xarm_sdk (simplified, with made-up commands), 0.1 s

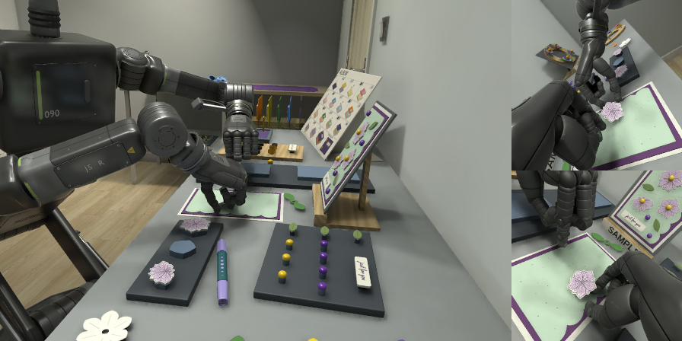R 548 33 20, -15 22 -96, 60 79 9, 4, tips 15 33 124, 16 60 125, 6 44 74, -9 41 66, -22 39 59. L 509 116 59, 22 -31 -92, -54 75 -38, 0, tips 21 -44 80, 18 -48 125, 6 -44 74, -10 -40 66, -22 -39 60. Base. Camera 956 -508 325, -50 80 -32, 84 54 3
right.set_servo_cartesian([548.5, 32.8, 20.4, 175.0, -14.7, 144.1])
right.set_gripper_position(35)
right.move_thumb(14.6, 33.0, 124.1)
right.move_index(15.6, 60.0, 124.9)
right.move_middle(6.3, 43.8, 74.0)
right.move_ring(-9.5, 40.6, 66.0)
right.move_little(-21.7, 39.5, 59.4)
left.set_servo_cartesian([508.8, 115.8, 58.9, -157.7, 0.2, -144.5])
left.set_gripper_position(0)
left.move_thumb(20.7, -44.4, 80.5)
left.move_index(17.6, -48.0, 124.6)
left.move_middle(5.7, -43.8, 74.1)
left.move_ring(-9.6, -40.1, 66.3)
left.move_little(-22.4, -38.6, 59.7)
base.move(0.0, 0.0, 0.0)

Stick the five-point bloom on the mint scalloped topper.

right.set_servo_cartesian([548.7, 33.3, 20.9, 174.9, -14.7, 144.2])
right.set_gripper_position(36)
right.move_thumb(14.5, 33.0, 124.1)
right.move_index(13.6, 61.1, 125.9)
right.move_middle(6.3, 43.8, 73.6)
right.move_ring(-9.5, 40.7, 66.0)
right.move_little(-21.5, 39.5, 59.5)
left.set_servo_cartesian([512.6, 93.0, 53.2, -153.4, 0.3, -140.5])
left.move_thumb(20.7, -44.5, 80.5)
left.move_index(17.2, -47.8, 124.3)
left.move_middle(5.7, -43.8, 74.0)
left.move_ring(-9.8, -39.3, 66.9)
left.move_little(-22.4, -38.3, 59.5)
